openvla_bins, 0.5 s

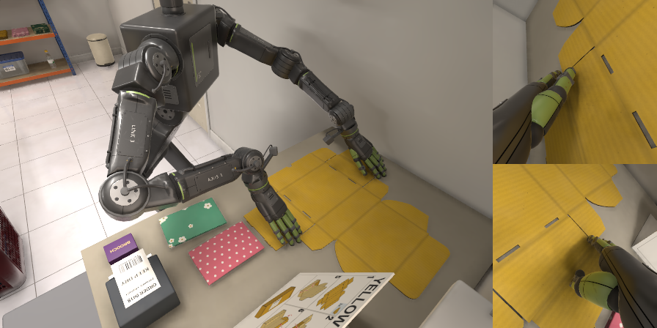R 68 163 791, -13 63 77, 77 55 -32, 62, tips 20 72 107, 27 144 97, 3 156 99, -18 145 97, -39 125 83. L 406 2 988, 10 55 83, -74 -52 43, 31, tips 55 -104 74, 27 -145 95, 4 -155 100, -18 -145 98, -39 -121 88. Base. Camera 1460, 0 -74 -67

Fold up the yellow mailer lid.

126 116 142 127 116 117 157 128 128 128 128 128 128 131 127 131 128 128 128 128 128 128 106 102 156 129 115 117 78 128 128 128 128 129 129 129 129 129 128 128 128 128 128 128 128 128 128
